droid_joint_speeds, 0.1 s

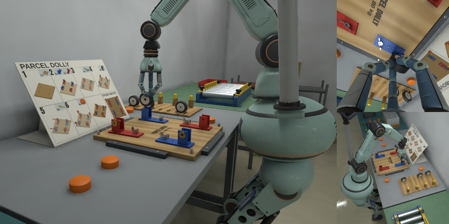R joints -16 22 110 -3 41 18, 428 127 936, 0 1 -100, 100 0 0, 12, tips 0 -6 145, 16 8 146, -16 9 146. Torso joints 273. Base. Camera -85 1037 1114, 41 -88 -24, -90 -43 2

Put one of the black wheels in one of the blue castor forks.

[0.00, 0.01, 0.02, 0.00, -0.03, 0.00, 1.00, 0.000, 0.000, 0.000, 0.000, 0.000, 0.000, 0.000, 0.000, 0.000, 0.000, 0.000, 0.000, 0.00]
